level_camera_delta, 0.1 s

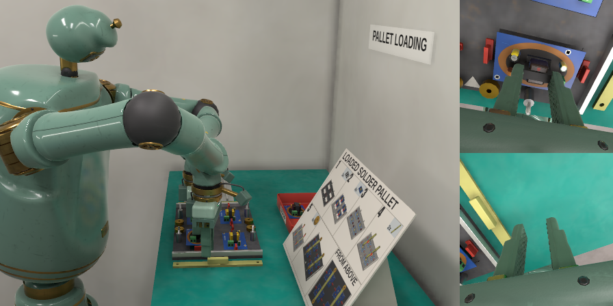R -45 528 1053, 0 100 0, -13 0 -99, 24. L -81 561 1240, -1 100 -1, 7 -1 -100, 29. Base. Camera 611, 0 28 96, 100 -1 0

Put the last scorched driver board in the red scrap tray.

R500500500 L504471501500500500494 B500500500
